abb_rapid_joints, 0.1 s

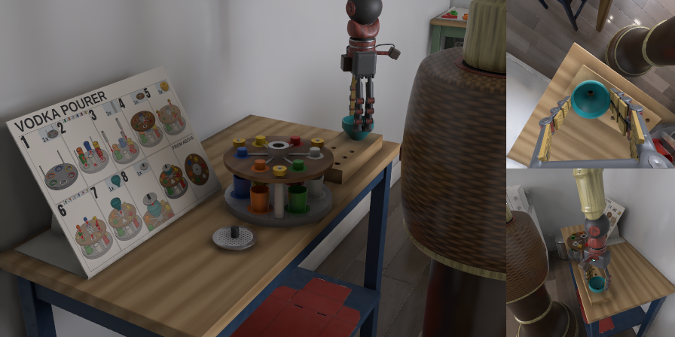R joints 44 40 22 111 -2 8 -70, 364 -318 908, -1 0 -100, -47 88 0, 78. Torso joints 416. Camera 37 1176 1448, 35 -84 -41, -93 -38 -1
MoveAbsJ [43.5,39.6,21.6,110.6,-2.0,8.4,-69.6], vmax, fine, tool0;
g_MoveTo 78.3;
Set_torso [415.8];

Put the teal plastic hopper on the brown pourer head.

MoveAbsJ [43.6,38.7,21.4,111.1,-2.0,8.9,-69.7], vmax, fine, tool0;
g_MoveTo 74.8;
